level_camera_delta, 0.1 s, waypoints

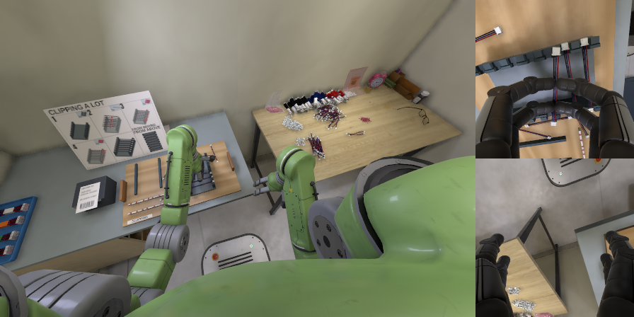R 148 600 229, 0 100 10, -100 0 3, 126, tips 18 -79 144, 18 78 144, -18 78 144, -18 -78 144. L -178 649 324, 0 100 0, 6 0 -100, 0, tips 18 8 130, 18 -7 131, -18 -7 131, -18 8 130. Base. Camera 713, 0 85 53, 100 0 0

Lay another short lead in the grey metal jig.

R500500500500500500500t500500500i500500500m500500500r500500500 L501504497500482500500t500498499i500505497m500506496r500495497 B500500500
